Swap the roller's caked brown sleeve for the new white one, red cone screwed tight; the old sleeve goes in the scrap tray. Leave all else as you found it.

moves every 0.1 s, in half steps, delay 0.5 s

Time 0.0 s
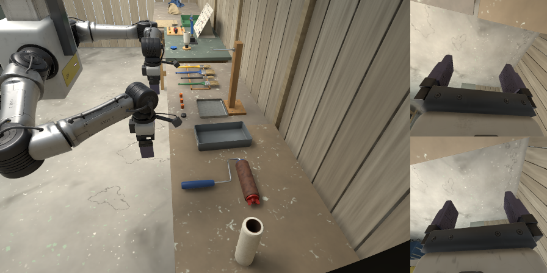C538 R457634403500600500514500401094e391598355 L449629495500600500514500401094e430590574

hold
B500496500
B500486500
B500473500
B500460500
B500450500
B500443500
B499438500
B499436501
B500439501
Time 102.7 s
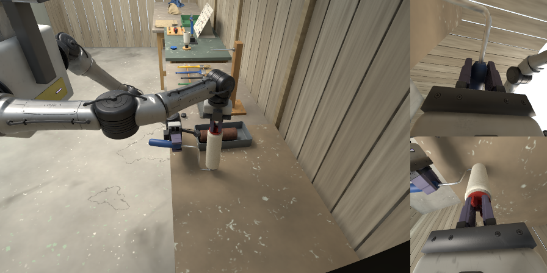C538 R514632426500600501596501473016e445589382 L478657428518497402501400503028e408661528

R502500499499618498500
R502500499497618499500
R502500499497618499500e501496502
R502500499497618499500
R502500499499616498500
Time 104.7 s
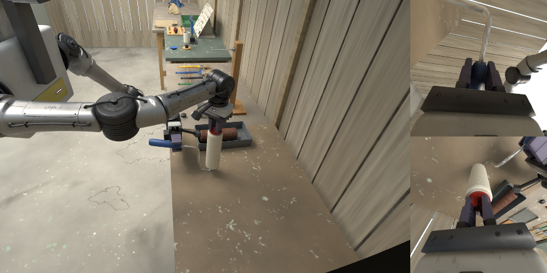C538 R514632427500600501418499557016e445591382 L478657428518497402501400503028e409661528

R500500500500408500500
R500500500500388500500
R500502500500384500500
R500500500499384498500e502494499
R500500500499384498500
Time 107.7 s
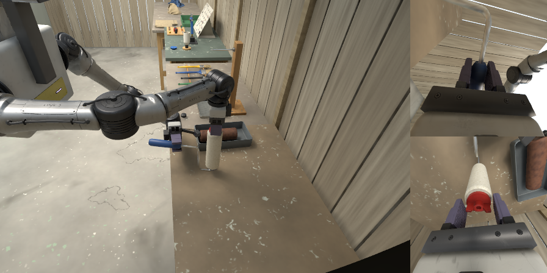C538 R514632426500600501483499599054e445589382 L478657428518497402501400503028e408661528

R500500500500500500460
R500498500500502500460
R502498499500502500460
R502500499500500500460
R500500500500500500490
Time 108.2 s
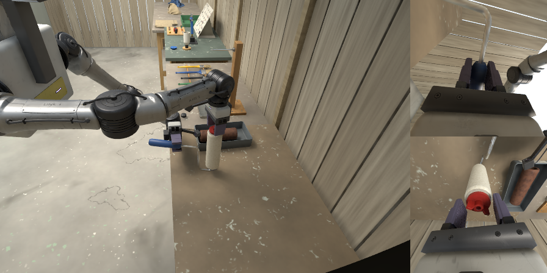C538 R514632426500600501463499593054e445589382 L478657428518497402501400503028e408661528

R498500501500500500476
hold
R500500500500508500500
R500500500500548500500
R500500500500592500500e501498497
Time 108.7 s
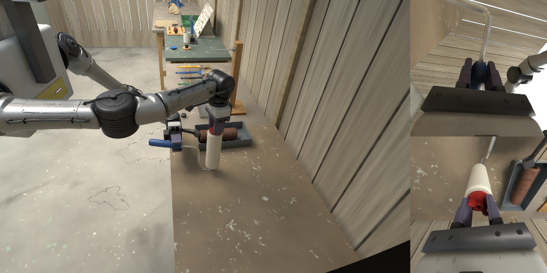C538 R514632426500600501463499593020e445589382 L478657428518497402501400503028e408661528

R500500500500614500500
R500500500500618500500
R501500502500618500500
R501502502499618498500e501498497 L502498499
R501502502497618499500
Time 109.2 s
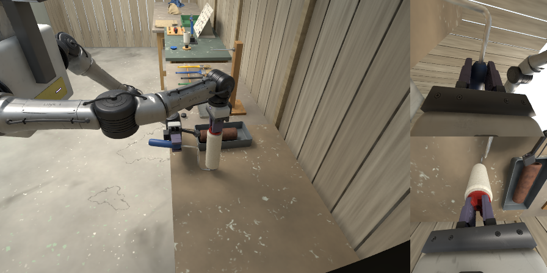C538 R514632426500600501487499599016e445589382 L477657429518497402500400503028e408661528

R500500500500618500500
R500502500500618500500
R502502499500618500500e501496497
R502502499497618499500
R502500499497618499500
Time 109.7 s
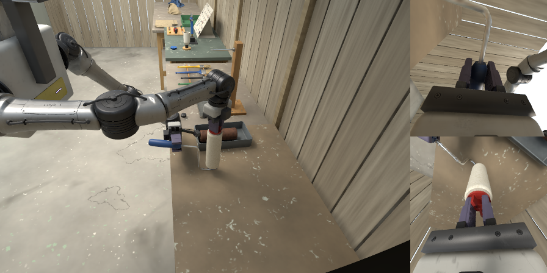C538 R514632427500600501582499557016e445589382 L478657429518497402501400503028e408661528

R500500500499618498500
R502500499499618498500
R504500498500618500500e500498500 Le502498504
R504500498500620500500
R502500499497620499500
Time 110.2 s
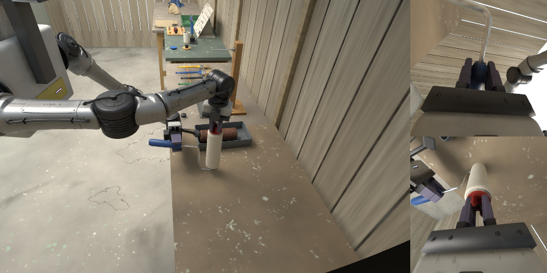C538 R514632427500600501588501453016e445589382 L478657428518497402501400503028e408661528

R502500499497618499500
R504500498497618499500e497498499
R504500498499618498500
R503500496497620499500
R501500497497620499500
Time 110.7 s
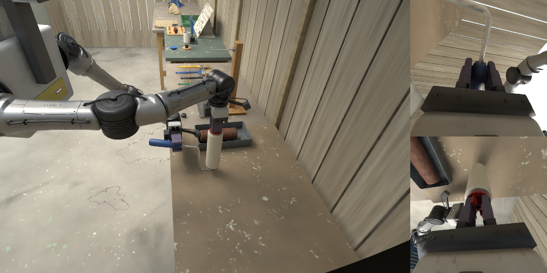C538 R514632427499600502499502400016e445590382 L478657428518497402501400503028e409661528

R502500499497618499500e501496502
R502500499500618500500
R502500499500618500500
R500500500500610500500
R500500500500570500500
